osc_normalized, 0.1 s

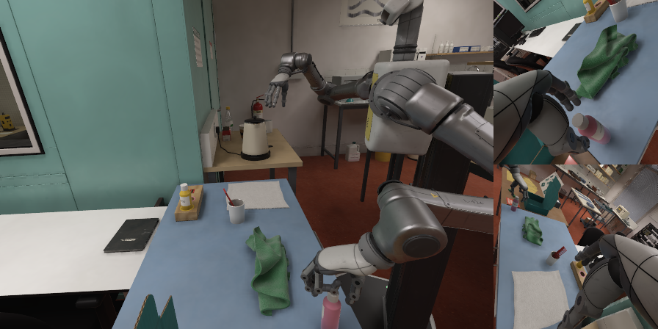R 512 -140 1212, 3 13 -99, 21 97 14, 104, tips 9 -10 133, 25 112 135, 6 113 135, -11 113 131. L 166 570 920, 0 0 -100, -100 0 0, 54, tips 13 -16 134, 26 -87 136, 7 -86 136, -11 -44 71. Base. Camera 153 1004 1381, 40 -84 -36, -91 -41 -4

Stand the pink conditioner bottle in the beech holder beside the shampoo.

[0.000, 0.000, 0.000, 0.000, 0.000, 0.000, -1.00, 0.000, 0.000, 0.000, 0.000, 0.000, 0.000, 0.000, 0.000, 0.000, 0.000, 0.000, 0.000, 0.002, -0.003, -0.071, 0.000, 0.000, 0.000, -0.02, 0.000, 0.000, 0.000, 0.000, 0.000, 0.000, 0.000, 0.000, 0.000, 0.000, 0.000, 0.000, 0.000, 0.000, 0.000]
